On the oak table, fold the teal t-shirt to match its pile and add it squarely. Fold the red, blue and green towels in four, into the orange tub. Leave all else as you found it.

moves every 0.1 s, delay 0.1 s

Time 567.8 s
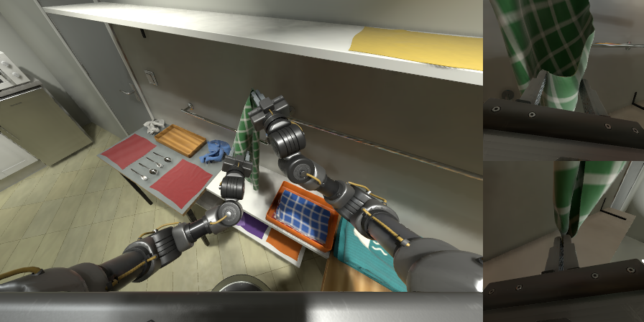C548 R511563383467486593411537474004e586613307 L498626378511517598404478515056e438635284 E500549

hold
L500500501
hold
hold
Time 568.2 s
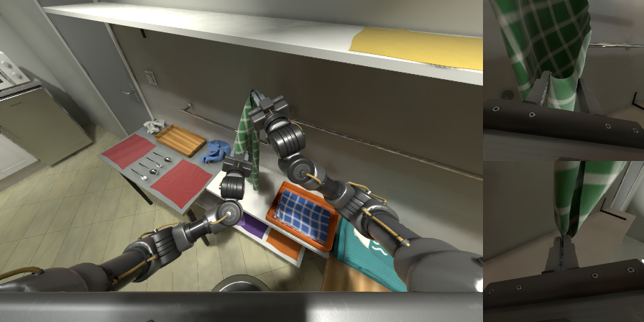C548 R511563383467486593411537474004e586613307 L498626379511517598404478515046e438635284 E500549

hold
L500499500500500500490
hold
hold
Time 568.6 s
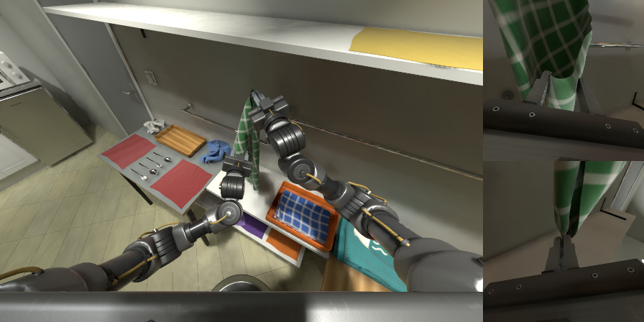C548 R511563383467486593411537474004e586613307 L498626379511517598404478515046e438635284 E500549

L500500500500500500497
hold
hold
L500500500500500500490
